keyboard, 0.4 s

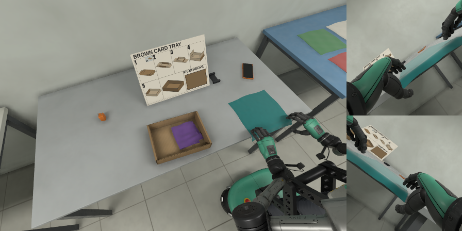R 611 801 413, -38 71 60, -38 -71 60, 64, tips 15 7 124, 21 86 125, 4 86 125, -13 87 122, -28 89 109. L 417 798 336, -10 71 70, 11 70 -70, 64, tips 15 -7 125, 21 -86 126, 4 -86 125, -12 -87 122, -28 -89 109. Base. Camera 1601, -3 86 51, 100 4 0

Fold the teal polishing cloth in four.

R> a9 w21 L> a8 f1 w20
